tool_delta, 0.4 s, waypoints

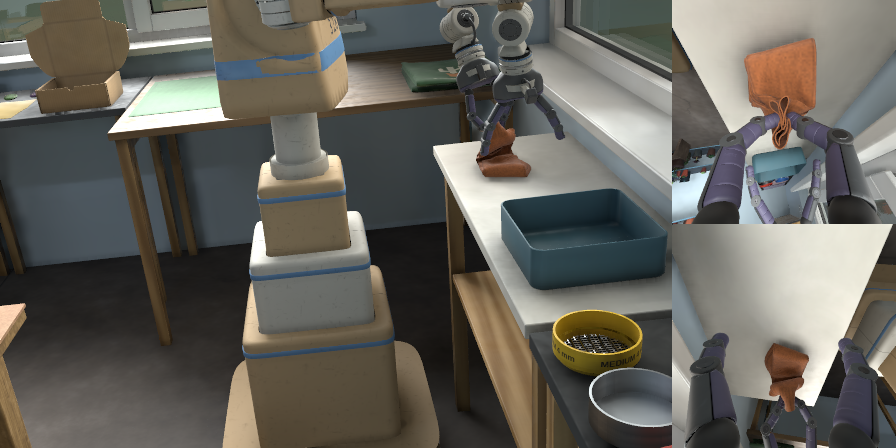R 313 480 1436, 9 99 14, -99 10 -5, 126, tips 0 -74 147, 0 74 147. L 293 498 1596, 24 88 -40, 97 -19 17, 2, tips 0 10 143, 0 -9 144. Base. Camera 922, -4 40 92, 99 10 0

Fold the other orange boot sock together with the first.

R501500500t500500500i500500500 L481496558502517513498t500481490i500529483 B500500500
